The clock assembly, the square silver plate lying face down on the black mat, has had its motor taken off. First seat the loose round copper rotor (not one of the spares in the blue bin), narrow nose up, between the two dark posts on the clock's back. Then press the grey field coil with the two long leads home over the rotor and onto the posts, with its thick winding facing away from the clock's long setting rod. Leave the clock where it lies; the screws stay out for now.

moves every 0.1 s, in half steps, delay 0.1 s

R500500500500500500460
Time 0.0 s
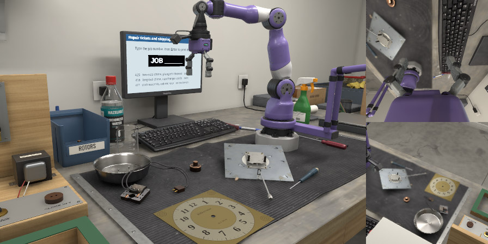C513 R517517492500600500440500580082

R499510487500502500460
R499526468500506500460
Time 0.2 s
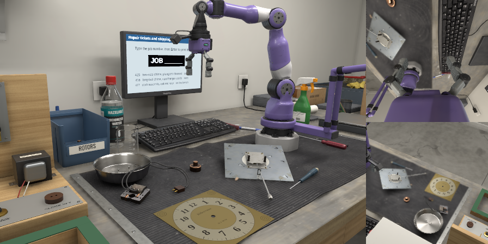C513 R517517492500600500440500580082

R498540446500510500500
R495552430500514500461
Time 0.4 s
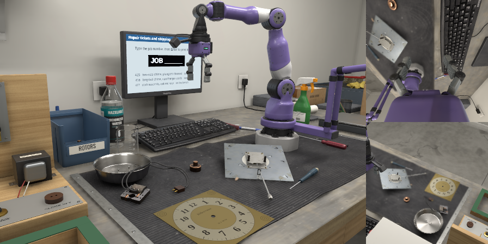C513 R517521487500600500442500582063

R493560422498518501500
R494562419498522501500
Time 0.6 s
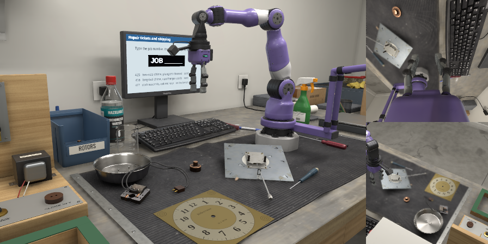C513 R516527479500600501447499585042

R495562417498524501500
R493562417498524501500
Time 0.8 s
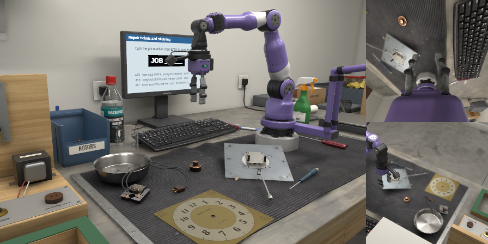C513 R516534470500600501455499589034

R494564419498524501500
R494566419498522501500
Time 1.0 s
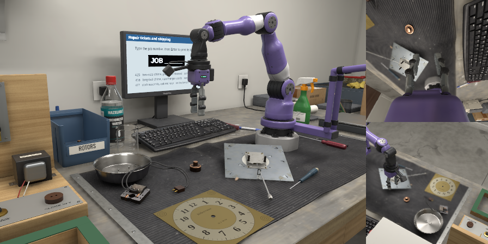C513 R515541461500600501463499593034

R494570428497516499500
R494576443496510500500
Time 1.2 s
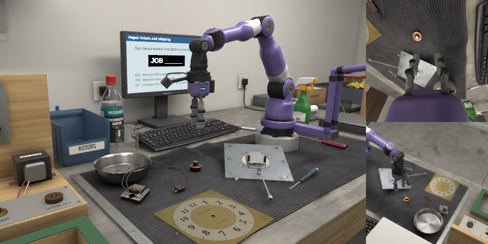C513 R514548453500600502470499595034

R497572464496506502500
R499560483
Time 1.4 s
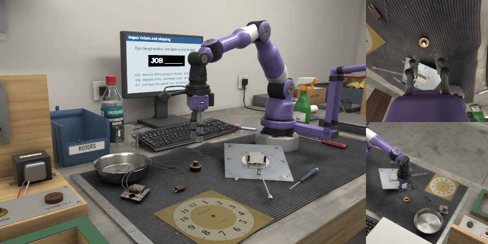C513 R514557447501600501473499596034

R500538496
R499516498
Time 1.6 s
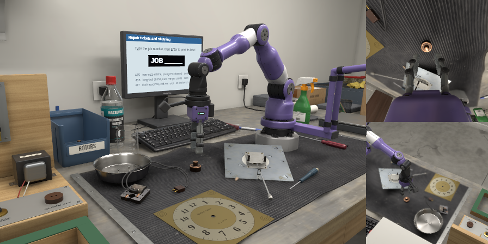C513 R514563446500600501474499597034

hold
hold
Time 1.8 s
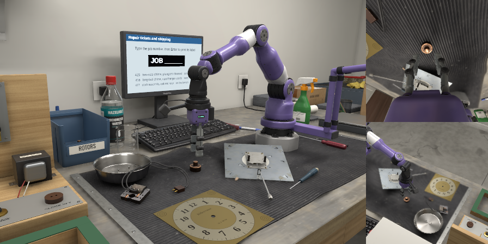C513 R514564446500600500474500597034

R500502500
R500512500
R498524501
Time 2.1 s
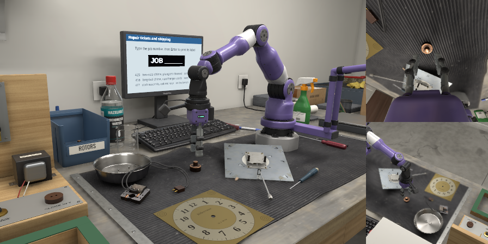C513 R514564446500600500474500597034

R498528501
R500524500
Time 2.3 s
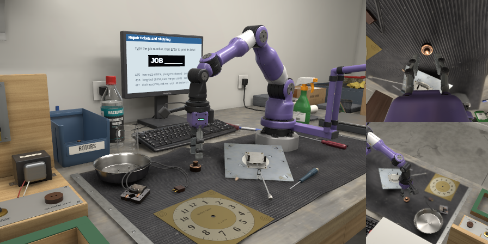C513 R514566446500600500474500597034

R502518499
R500514500
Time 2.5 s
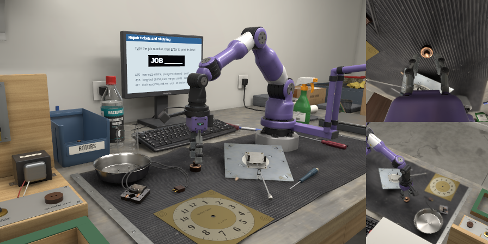C513 R514569446500600500474500597034

R500508500
hold
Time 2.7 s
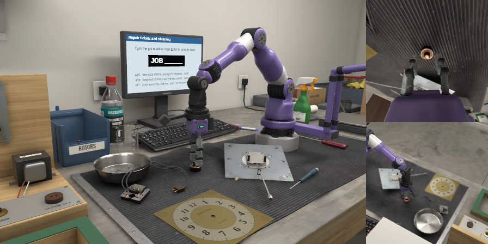C513 R514571446500600500474500597034

hold
R500500500500500500466
hold
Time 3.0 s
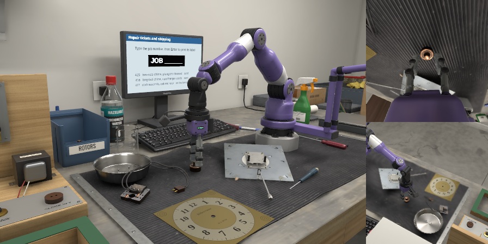C513 R514571446500600500474500597034

hold
hold
hold
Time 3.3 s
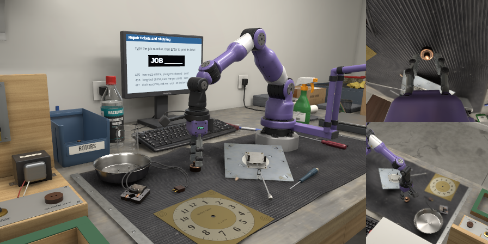C513 R514571446500600500474500597034

hold
hold
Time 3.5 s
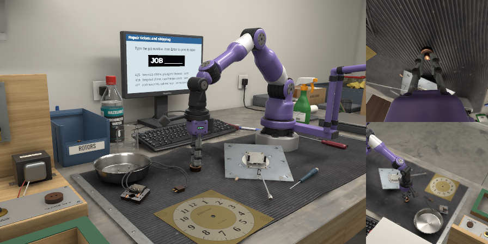C513 R514571446500600500474500597012

hold
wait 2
R500476500
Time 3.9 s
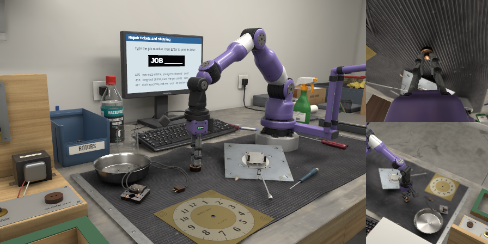C513 R514571446500600500474500597011

R500450500502502499500
R506428499506508499500
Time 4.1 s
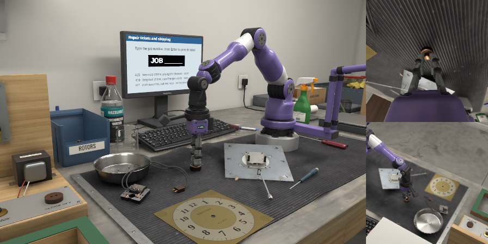C513 R514569446500600500474500597011

R516418497509514500500
R543428494513520499500
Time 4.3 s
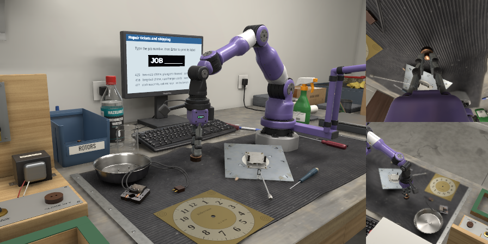C513 R514561446500600502477498597011

R572448489516524497500
R588474486517524499500
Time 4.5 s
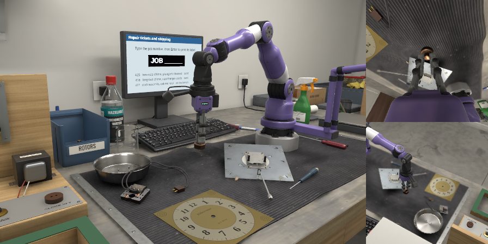C513 R518553445500600506484494598011

R596492485518524501500
R598498484518524501500
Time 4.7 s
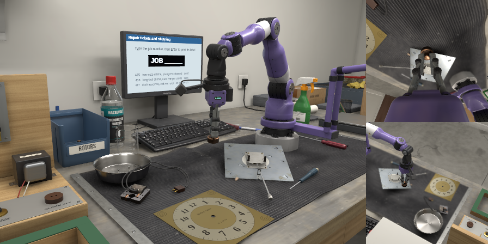C513 R528549444501599512493488599011

R599500486515524500500
R592512489513518499500
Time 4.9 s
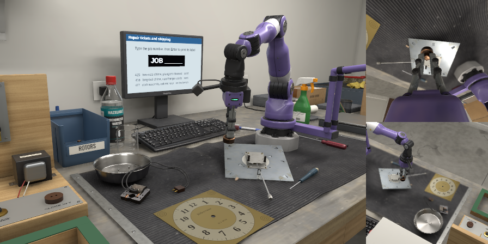C513 R538549442501598519502481598011

R581524494508512499500
R553534500504506498500
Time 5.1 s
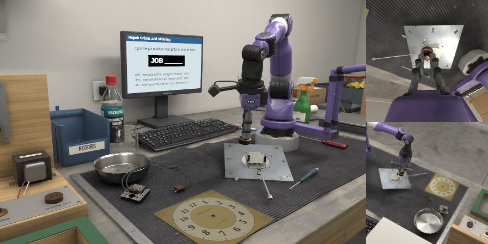C513 R549550441502597523509477597011

R525536506
R509524505
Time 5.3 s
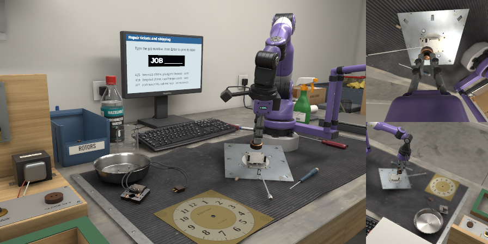C513 R555554441503597525511475596011

hold
hold
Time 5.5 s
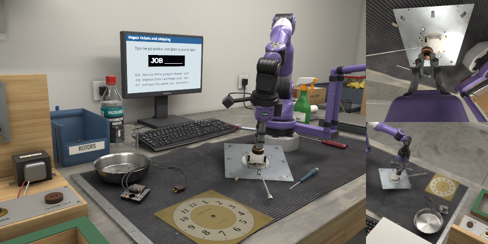C513 R556557441503597525511475596011

R501500502
hold
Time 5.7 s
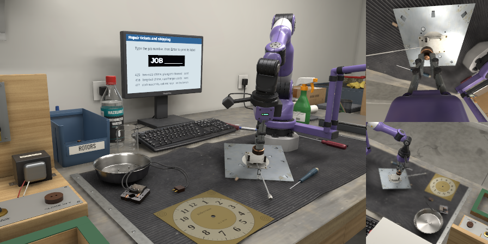C513 R556557441503597525511475596011

R500500500
R500502500
R498510501
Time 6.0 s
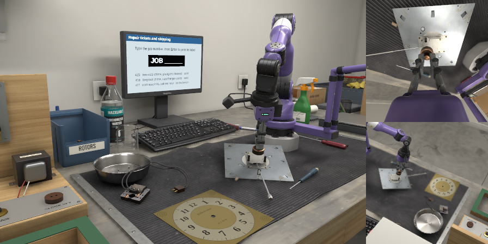C513 R556557442503597525511475596011

R497518503
R500522504
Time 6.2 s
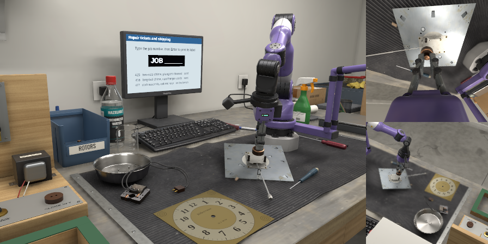C513 R556558442503597525511475596011

R500520504
R500516504
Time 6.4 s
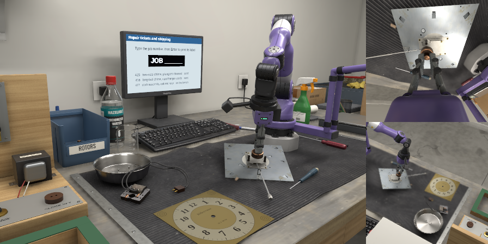C513 R556560442503597525511475596011

R500514504
R502512504
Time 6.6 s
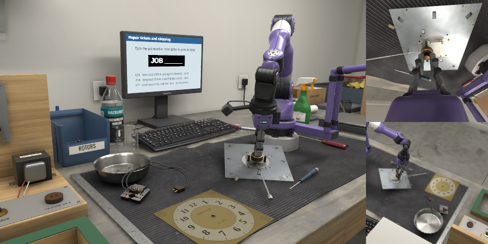C513 R556562443503597525511475596011

R501508502
R501506502
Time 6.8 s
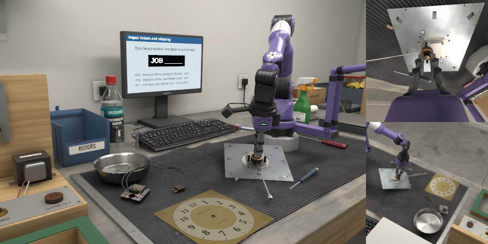C513 R556564443503597525511475596011

hold
hold
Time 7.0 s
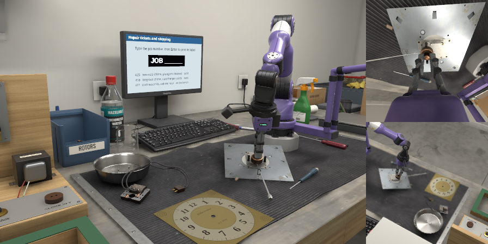C513 R556564443503597525511475596011

R500504500500500500525
R500502500
hold
